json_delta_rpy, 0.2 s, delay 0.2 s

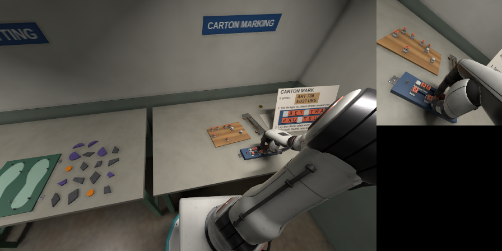R 425 -317 54, 4 0 -100, 100 7 4, 0, tips 22 51 176, 23 80 178, 9 64 89, -15 61 80, -31 59 72. Base. Camera 20 151 729, 67 -3 -74, -5 -100 0

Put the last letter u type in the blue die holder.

{"arm": {"position": {"x": -0.6, "y": 1.6, "z": -1.6}}}
